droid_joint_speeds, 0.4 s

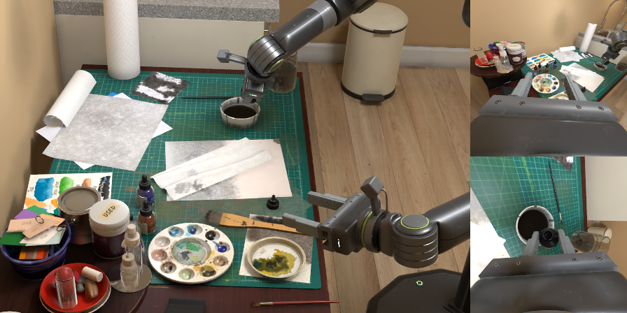R joints -15 42 92 12 -94 -131, 241 -601 91, -27 -50 -82, -67 -52 54, 38. L joints 41 -6 48 76 -69 92, 633 -92 258, 13 -96 -23, -99 -13 -1, 65. Torso joints 845. Camera 1443 523 1118, -58 -56 -60, -71 70 4

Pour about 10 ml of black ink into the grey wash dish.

[0.05, -0.03, -0.17, -0.07, -0.02, -0.02, 0.74, 0.00, 0.00, 0.01, 0.00, 0.00, 0.00, 0.41, 0.000]
